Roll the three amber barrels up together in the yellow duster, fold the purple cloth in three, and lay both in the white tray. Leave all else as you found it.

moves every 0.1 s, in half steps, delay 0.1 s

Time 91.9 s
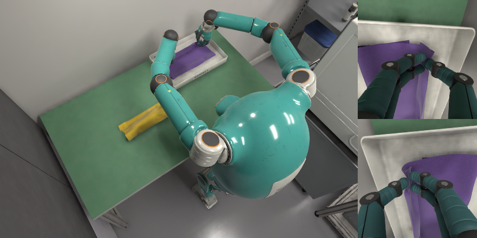C564 R537790515488598518555522419001t500477644i512495644m488495644e612728475 L488790482488598517445479581000t500521644i512506644m488507644e488725398

R520492472 L519492471
R525496462 L525496462
R528500460 L528500460
R528504460501500501500e542494504 L528504460501500501500
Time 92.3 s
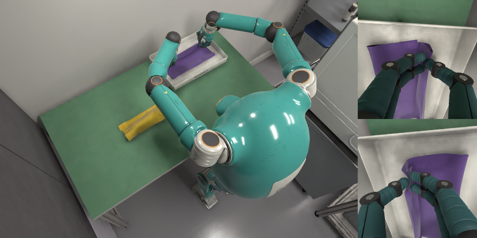C564 R540789510488598518555522420001t500477644i512495644m488495644e618728476 L492788477488598518445478581000t500521644i512506644m488507644e482724394

R526508464503500503500 L525508462504500502500
R523514467503500503500 L523512467506500503500
R518516472503500503500 L519514474
R515516481503500503500 L515514478503500503500
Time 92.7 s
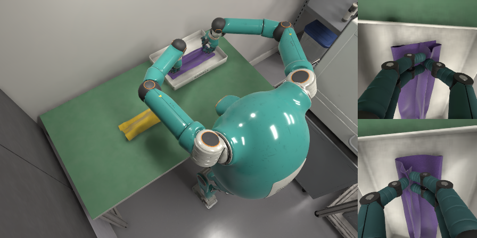C564 R546790502486597520555525420001t500477644i512495644m488495644e627727476 L497790469486597521445475580000t500521644i512506644m488507644e475724389

R510514488 L510512485
R507508490501500501500 L506508492
R503504494 L502504496
hold
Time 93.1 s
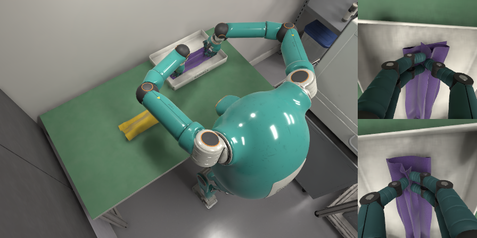C564 R548793499484596522554527420001t500477644i512495644m488495644e630729476 L500793466485596522446473580000t500521644i512506644m488507644e474725388

hold
hold
R497496506499500499500t500506499i500500499m500500499 L497498506i500500499m500499500
R493492510496500496500t500505500i500510502m500510502 L494492511497500497500t500498500i500490502m500489502
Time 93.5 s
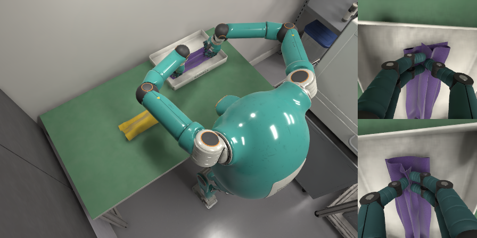C564 R548793499485596522554527420001t500477644i512495644m488495644e631729476 L500793466485596522446473580000t500521644i512506644m488506644e473725387

R491486511490500493500t500503501i500520503m500520503 L494486511490500493500t500499501i500479503m500479503
R496482507486500491500i500522502m500522502 L497482506485500490500t500500502i500478503m500477503
R501480499485500490500m500516501 L503480497485500490500
R506480489486500491500 L507480490486500491500
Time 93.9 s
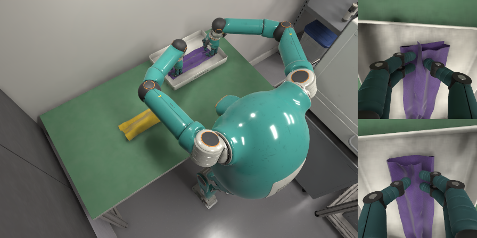C564 R547790500490598515556518419016t500480645i512514646m488514646e626727476 L499790467490598515444482581016t500520645i512486646m488486647e476724389

R509472486489500491500 L507474487489500491500
R510466488490500493500 L507466487490500493500
R509456486490500493500 L507456487492500494500i500499500
R509450486490500493500 L509450486489500494500
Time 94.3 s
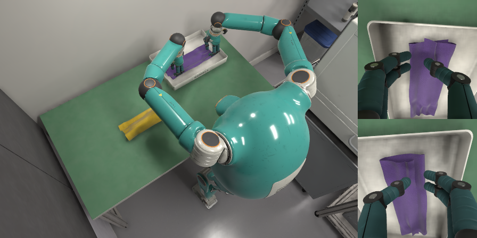C564 R549784497496600506556508418022t500480645i512519646m488519646e624724476 L501784464496600506444492582021t500520646i512482647m488481647e476721390

R509454489492500494500 L509454486490500493500
R507464490492500494500 L509464489492500494500
R504480493 L504480493
hold
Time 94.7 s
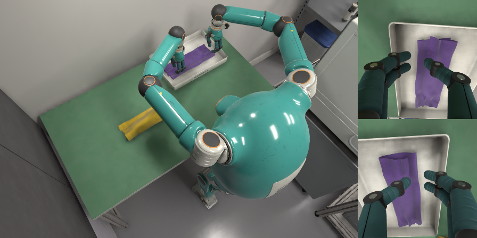C564 R551775495500600500557500418022t500480645i512519646m488519646e623720477 L503775461500600500444500583022t500520646i512481647m488481647e476717391

hold
hold
R489500486t500491500i500509500m500509500 L495500489t500508500i500492500m500492500
R474500467499500501500t500482500i500517500m500517500 L485500476t500516500i500484500m500484500
R456498445t500476500i500524500m500524500e470498498 L473500457501500499500t500523500i500477500m500477500
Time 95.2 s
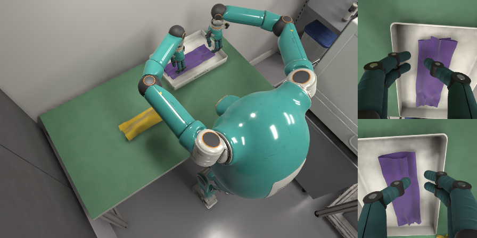C564 R550775493500600500557500418026t500478645i512521646m488521646e622720477 L502774461500600500444500583025t500521646i512480647m488480647e476716390

R441498426t500474500i500527500m500527500e458498496 L465498443t500526500i500474500m500474500
R436500415499500501500t500481500i500520500m500520500 L461498433500500497500t500521499i500479499m500479499
R434500414 L461500433500500497500i500487499
R436498415500502503500 L462500434
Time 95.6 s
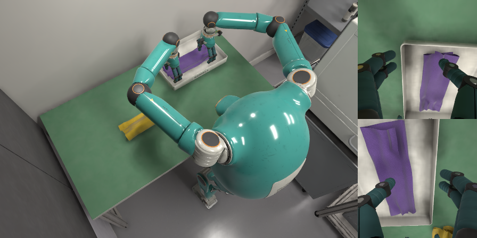C564 R539774479499600499557500418083t500449646i512550647m488550647e613720476 L495774449501600501444500583081t500550646i512452647m488452647e465716380

R436498415498502504500 L462498434501500499500
R434500414 L461498433
R433500415 L461498433500500497500
R433498415499500501500e427496470 L461500433
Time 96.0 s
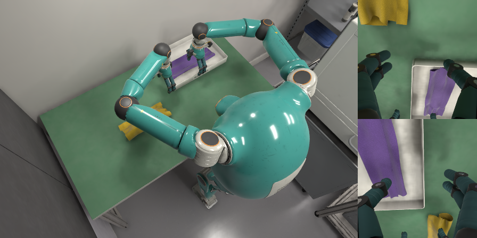C564 R525774461498600498556500417091t500445645i512554647m488553647e600722472 L487774435502600502444499583092t500555645i512446646m488447646e456716365

R436498415e430494467 L461498433500502497500
R436498415497500503500 L462498434
R434500414 L461500433500500497500
R433498415500500503500 L461498433
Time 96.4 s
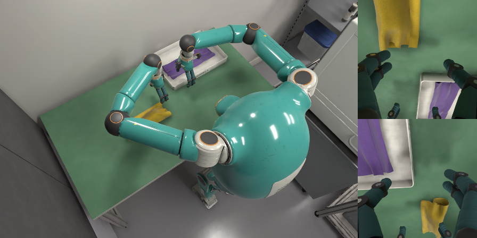C564 R511774442497600497556499417091t500445645i512554647m488554647e584721465 L479774420504600503444500583092t500555645i512446646m488447646e449714349

R434500414500500503500 L461498433501500499500
R436500415498500504500 L462498434
R436498415 L461498433
R436498415 L462498434500500497500
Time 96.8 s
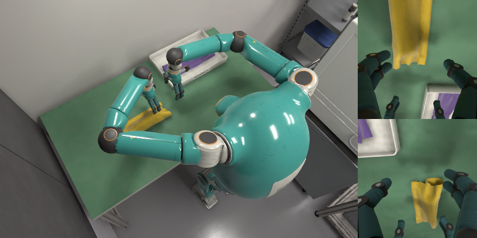C564 R496774424495600496556500417091t500445645i512554647m488554647e568721453 L470773406505600504444500583092t500555645i512446646m488447646e447712331

R436500415500500503500 L461500433
R437500416498500504500e445488417 L462500434501502499500
R440504422e451488414 L466504438501502499500
R453518439 L473518454
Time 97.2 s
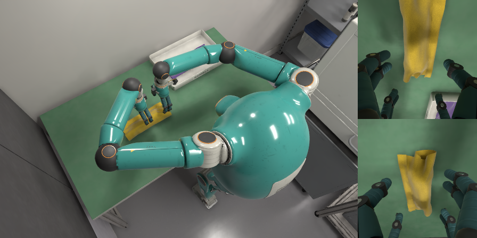C564 R480773403494600495556500417091t500445645i512554647m488554647e552719431 L461773390506600505445499583092t500555645i512446646m488447646e449706311

R470534460 L481534468
R485534481 L490536484
R496530496 L497530494
R499518501 L500518500
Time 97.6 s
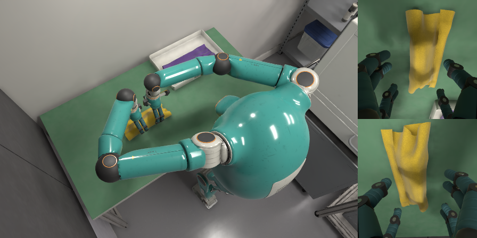C564 R475779396494600495556499417091t500445645i512554647m488554647e549721423 L457779384507600505445500583092t500555645i512446646m488447646e450706308

hold
hold
hold
R500510503501504501500 L498510504503502500500
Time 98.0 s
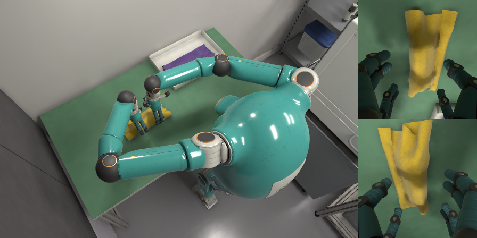C564 R475781396493600495556500417091t500445645i512554647m488554647e549723423 L457781384507600505445500583092t500555645i512446646m488447646e450707308

R497524506504506504500 L497522508504504502500
R497538506504506504500 L494540508504504502500
R496548504504504504500 L494550508506504503500e497514511
R497550503 L496550504
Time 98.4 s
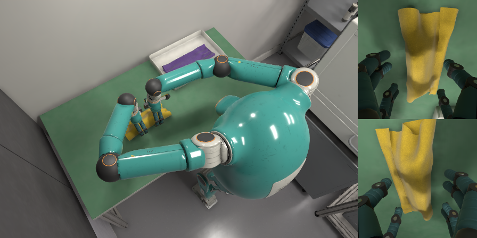C564 R474787397491600498553503415091t500445645i512554647m488554647e549725423 L456788386506600507447497585092t500555645i512446646m488447646e449709309

R500544500 L499542501501502501500
R501532501 L501532499
R499518501 L500518500
R500508500
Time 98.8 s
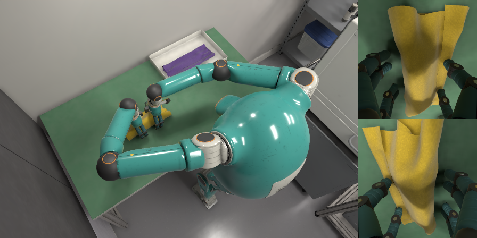C564 R474796397490599499552504415091t500445645i512554647m488554647e550730422 L456796386505600508448496585092t500555645i512446646m488446646e449712310

L500504500
hold
L500500500
hold
R500502500t500512500i500492500m500492500 Lt500487500i500509500m500509500
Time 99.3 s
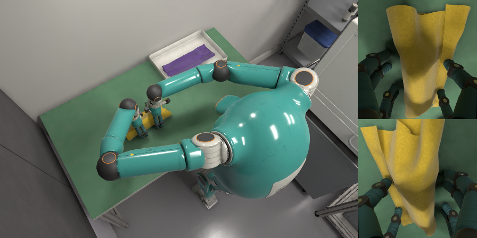C564 R474796397490599498552504415091t500445645i512553647m488554647e550731422 L456796386505600508448496585092t500555645i512446646m488446646e449713311

Rt500515500i500488500m500489500 L500502500t500483500i500513500m500513500
R500504500m500489500 Lt500487500i500513500m500513500
R499504501t500505500i500488500m500488500 Lt500495500i500513500m500512500
Ri500488500m500488500 Li500513500m500512500
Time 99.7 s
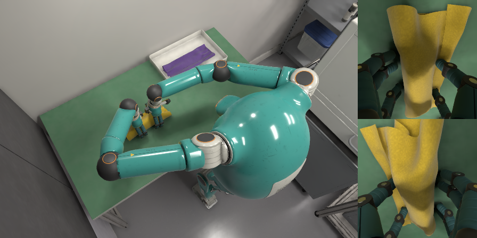C564 R474796397490600498552504415069t500459646i512546646m488543647e550731422 L456796386505600508448496585066t500540645i512457646m488459646e449713311

Rt500502500i500488500m500488500 L499504501t500498500i500512500m500512500
R497504503500502500500t500509500i500488500m500488500 L499504501500500500500t500490500i500512500m500512500
R497504503499500499500t500512500i500488500m500493500 L499504501499500499500t500488500i500512500m500505500
R497504503499500499500t500512500i500488500m500494500 L498504504497500497500t500488500i500512500m500505500
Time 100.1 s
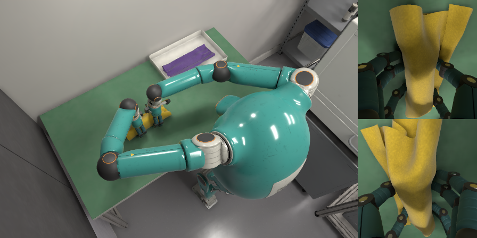C564 R474797396491600497552502415050t500466646i512537647m488528647e550731421 L456796386506600507448497585047t500533646i512467646m488472647e449713311

R497504506499500499500t500505500i500488500m500496500 L498504504497500497500t500498500i500502500
R497504506499500499500t500501499i500492500m500498499 Lt500495498i500504499m500509498
R498504504499500499500t500505499i500498500m500494499 L499502501499500499500t500491498i500507499m500511498
Rt500509498i500496499m500492498 L499502501m500509498
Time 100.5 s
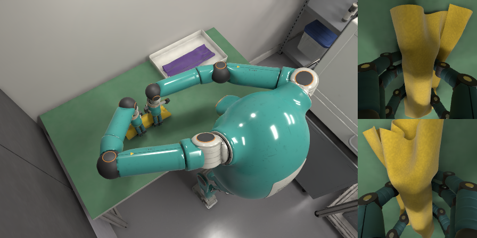C564 R474797397493600495552499415043t500470645i512532647m488527647e549731420 L456797386508600505448500585036t500528645i512471646m488478646e448714312

Rt500511498i500494499m500491498 Lt500493499i500506499m500507499
Rt500509498m500492498 Lt500494499i500506499m500506499
Rt500507498i500494499m500494499 Lt500494499m500506500
Rt500506499i500493499m500494499 Li500504500
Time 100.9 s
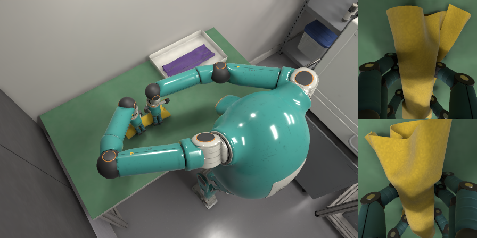C564 R474797397493600495552499415030t500478644i512529646m488521646e549731420 L456797386508600505448500585025t500522644i512478645m488483645e448714313

Lt500497500i500502501m500504500
Rt500505499m500493499 Lt500498500m500503499
R500500500 Lt500499500i500500501m500503499
Rt500502500m500494499 Lm500503500
Ri500500501m500495499 Lt500499500i500499500
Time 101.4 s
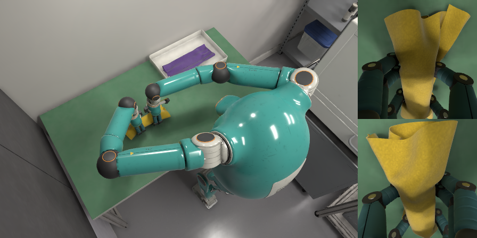C564 R474797397493600496552500415025t500480644i512523645m488521646e549731420 L456797386508600505448500585024t500522645i512480646m488483647e448714313

Rt500501500i500501501
Rt500501500m500496499 Lt500499500
Ri500502500 Lm500502499
Rt500500501
Rm500497500
R500500500i500502501 L500500500t500500501
R500496500 L500496500
R500490500 L500490500i500499500
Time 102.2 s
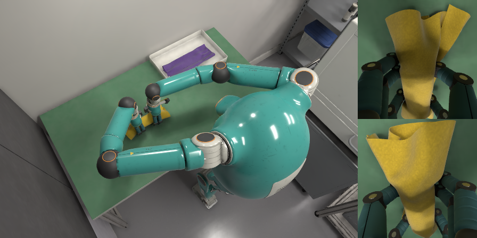C564 R474797397493600496552500415027t500479646i512525646m488521647e549731420 L456797386508600505448500585025t500523645i512479646m488484647e448714312

R500482500 L500484500t500499500
R500474500 L500476500
R500466500 L500466500
R500458500 L500458500
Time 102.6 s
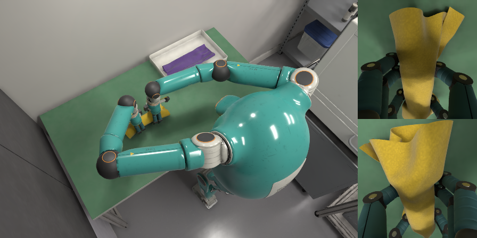C564 R474792397493600496552500415028t500478646i512526647m488521647e549729421 L456792386508600505448500585026t500524646i512478646m488484647e449712312

R500452500 L499452501
R499448501 L500450503
R501446504e500466514 L501446504
R507450513e505468523 L505448511
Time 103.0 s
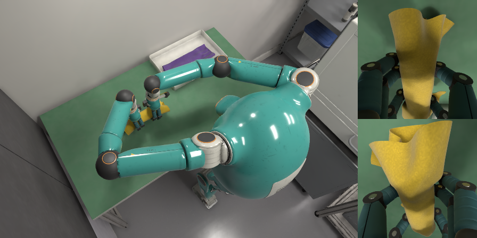C564 R474782397493600496552500415028t500478646i512526647m488520647e549724422 L456782386508600505448500585026t500524646i512478646m488484647e449708310

R514458526 L512458524500500500500
R519468540501500501500 L519468540501500501500
R527482554501500501500 L528482556501500501500
R532490566501500501500 L532490566503498503500
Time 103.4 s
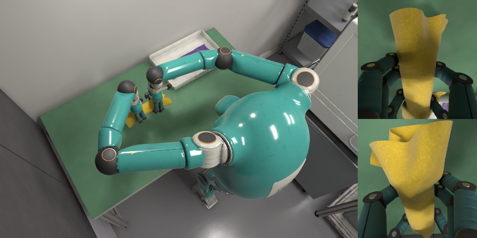C564 R477774404492600497553501415028t500478646i512526647m488520647e551719429 L459773393507600505448499585026t500524646i512478646m488484647e449707314

R535494574503500503500 L536494573506498503500
R536496576504498502500 L538498574506498503500e497512572
R538498574504498502500 L538498574
R539498576 L539498576504498502500
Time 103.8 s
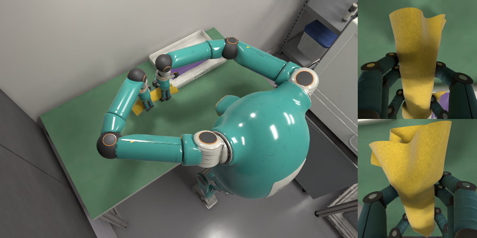C564 R485772419490600499553504415028t500478646i512526647m488520647e559719443 L467772408505600508447496585026t500524646i512478646m488484647e447710328

R539500576503500500500 L538500574504498502500
R538498577504500502500e548494551 L538498574506498503500
R538496577504498502500 L538498574
R539496576504498502500 L539498576504498502500m500502500
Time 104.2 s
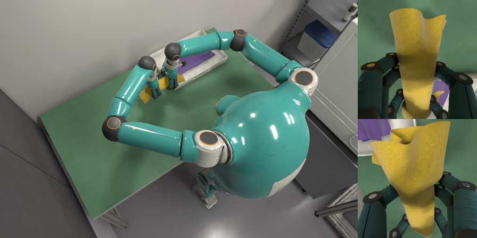C564 R493772436489599502553508416028t500478646i512526647m488520647e570719455 L475772425503599511446492584026t500524646i512478646m488484647e449713345

R538496574503500503500 L536498576506498503500
R536498576503500503500 L538498574
R538498577504498502500 L538498574504498504500
R539498576504498502500 L538496574506498503500
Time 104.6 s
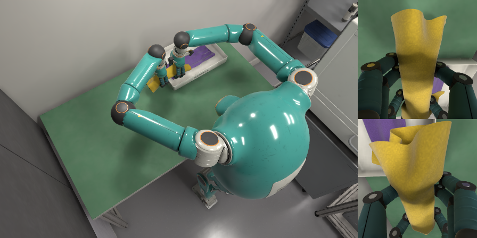C564 R501771452487599504554511417028t500478646i512526647m488520647e581719463 L484771441502599513445490583026t500524646i512478646m488484647e454715361

R539498576504500502500 L538498574
R536498576504500502500 L538498574504498502500
R538498577503500503500 L539498576506498503500
R539496576503498503500 L539498576506498503500
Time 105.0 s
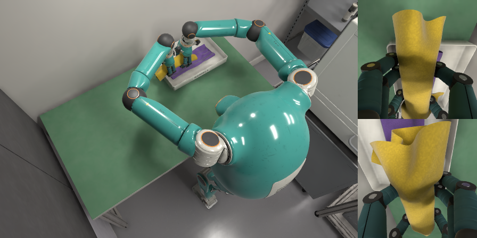C564 R509771469485599507555514417028t500478646i512526647m488520647e591719469 L492771457500599516444486582026t500524646i512478646m488484647e463716376

R539496576504498502500 L538498574506500503500
R535500574506500503500i500499500e541492514 L535500572506500503500
R529506569507500504500 L528506567507498504500
R521512560508500506500 L521514560510498507500
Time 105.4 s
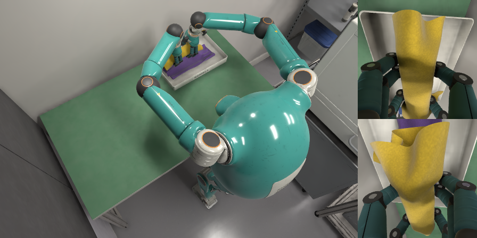C564 R517771485483598510555518418028t500478646i512526647m488520647e600719473 L500770473498598520444482581026t500524646i512478646m488484647e475716389

R513522548511500509500 L513522551514498509500
R503530541515500510500 L503530541515498510500
R494538531515500510500 L495540530515498510500
R488542525514500509500 L488544522514500509500
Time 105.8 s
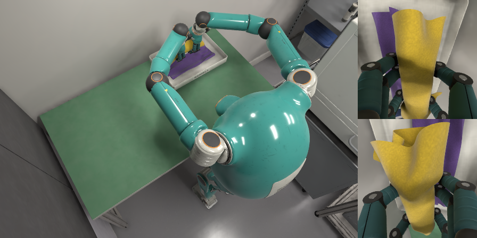C564 R519776496477595519553529420027t500478646i512525647m488520647e606721474 L502776484491595528445471578026t500524646i512478646m488484647e483718396

R484542521513500507500 L484542521513500507500
R485540519508502506500 L484538521508500506500
R488536520 L487536518
R488534520501500501500 L490534518
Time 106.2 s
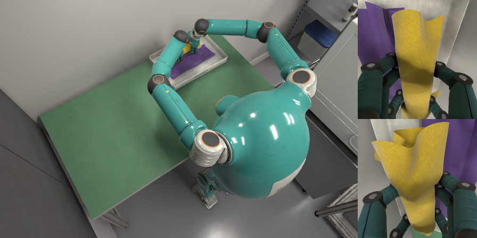C564 R516785500472593526551537422027t500478646i512525647m488520647e606726474 L499784488486593535446463576026t500524646i512478646m488484647e485723396

R488532517 L487532518
R490528515 L488530514
R491522514 L491524511
R494516508 L493518510
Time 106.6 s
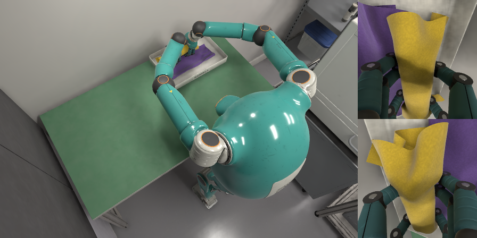C564 R513791504472593526551537423027t500478646i512525647m488520647e602730472 L496791492486593535446463576026t500524646i512478646m488484647e489727398

R497512506 L496512507
R498506504 L497506503
hold
L500502500
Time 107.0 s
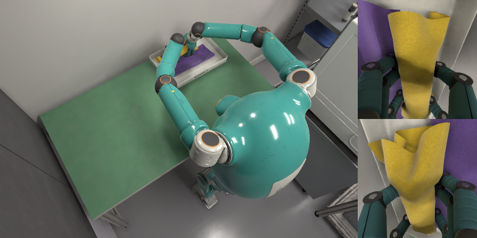C564 R513793505472592526551537423027t500478646i512525647m488520647e601731471 L495793493486593535447463576025t500524646i512478646m488484647e491729399

R500500500
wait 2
Rt500495500i500505500m500504500 Lt500504500i500494501m500494500
R499498501t500484500i500513500m500516500 L499498501t500515500i500484501m500481500
R499494501t500477500i500519500m500523500 L499496501t500521500i500477501m500473500
R500492500t500481500i500517500m500520499 L500496500t500518499i500477500m500477499
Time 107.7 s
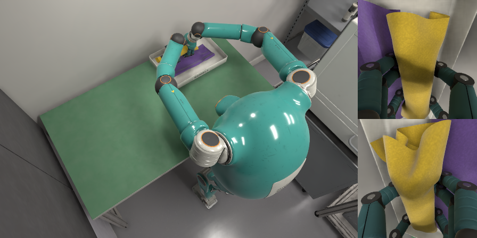C564 R513793505472592526551537423037t500473646i512529647m488525647e601731471 L495793493486593535446463576035t500529646i512476646m488478647e491729399

R501492499i500515499 L501494499t500510499i500479500m500485499
R501488499i500511499 L501490499i500482500m500489499
R500478500i500509500 L501482499i500485500m500492499
R500468497i500502500 L501472499i500489500m500499500
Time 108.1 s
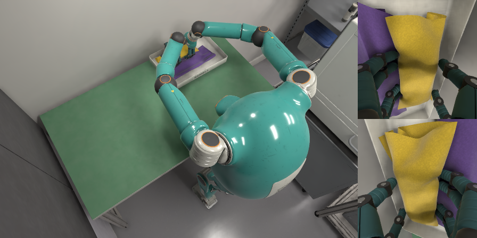C564 R513791505472593526551537423074t500454646i512547646m488545647e601730472 L495791493486593535446463576073t500546645i512456646m488455646e491728399

R503458494i500497500 L503458497503500500500i500498500
R506454492i500495500 L507452493i500506500
R510448488 L507446485500500500500i500508500m500502500
R519444482497500497500 L512444475496500498500
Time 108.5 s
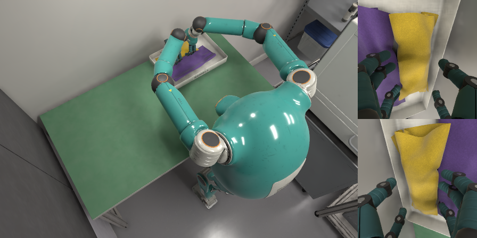C564 R514783504472592526551537423075t500454646i512547646m488545646e603726473 L496783492486592536446462575078t500546645i512449646m488454646e488723398

R540450470493500493500e534464512 L512448452492500497500
R559458458490500490500 L517456431487500495500
R575464451488500487500 L519464413483500494500
R583466445486500486500 L521466403482500492500
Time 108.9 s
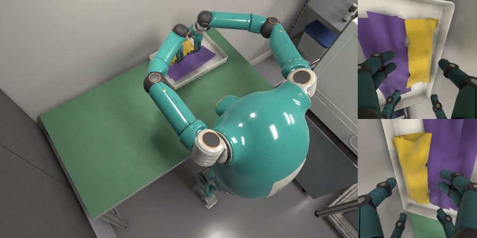C564 R522772498476594523553532421074t500454646i512545646m488545646e610720475 L499772482488594531446467577075t500546645i512454646m488455646e480717394

R585470444485500484500 L522468402480500491500
R585472444485500484500 L524470400479500492500
R585470444485500484500 L522468399479500492500e467474462
R585470444485500484500 L521468400479500492500
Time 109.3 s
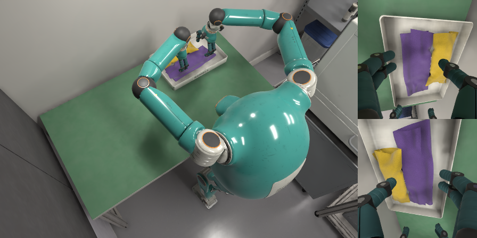C564 R540765486486598514556519419074t500454646i512545646m488545646e622715477 L504765461492598519444480581074t500546645i512454646m488455646e470712385

R585470444485500484500 L522468402480500491500
R580474448485500484500 L522474407480500491500
R562478460488500487500e538478494 L516478427483500494500
R543486473490502493500 L510486452487500495500
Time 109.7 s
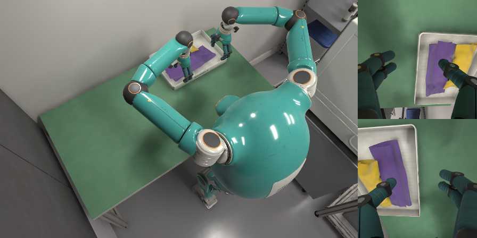C564 R560758473497600503557504418074t500454646i512545646m488545646e636709476 L509758438498600504443495582074t500546645i512454646m488455646e463707376

R522492485 L505492476
R506500494497500497500
hold
hold
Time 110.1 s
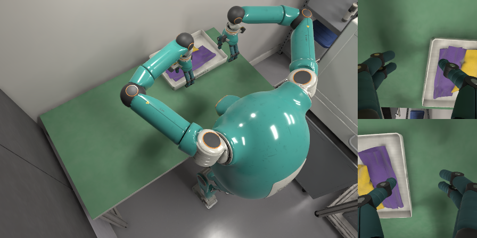C564 R564757470500600500557500417074t500454646i512545646m488545646e638708475 L510757433500600500443499582074t500546645i512454646m488455646e463706375

hold
hold
hold
hold
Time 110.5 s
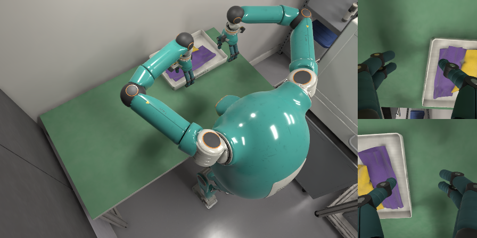C564 R564757470500600500557500418074t500454646i512545646m488545646e637708475 L510757433500600500443500582074t500546645i512454646m488455646e463706375

hold
hold
hold
hold
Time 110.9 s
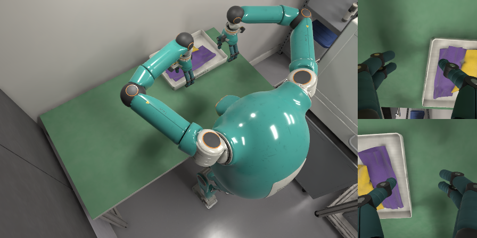C564 R564757470500600500557500418074t500454646i512545646m488545646e637708475 L510757433500600500443500582074t500546645i512454646m488455646e463706375

done
